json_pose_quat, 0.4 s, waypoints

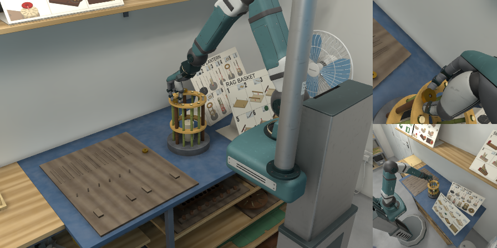R 577 31 1098, 0 0 -100, 100 3 0, 11, tips 10 29 124, 19 63 126, 7 45 69. Base. Camera -541 906 1764, 67 -56 -48, -65 -76 -2
{"arm": {"position": [0.577, 0.031, 1.098], "rotation": [0.001, 0.696, 0.718, 0.001], "gripper": 0.011, "thumb": [0.010, 0.029, 0.124], "index": [0.019, 0.063, 0.126], "middle": [0.007, 0.045, 0.069]}, "base": [0.000, 0.000, 0.000]}

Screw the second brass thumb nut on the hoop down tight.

{"arm": {"position": [0.577, 0.031, 1.099], "rotation": [0.000, 0.691, 0.723, 0.002], "gripper": 0.018, "thumb": [0.014, 0.023, 0.124], "index": [0.016, 0.068, 0.126], "middle": [0.007, 0.045, 0.068]}, "base": [0.001, 0.000, 0.000]}
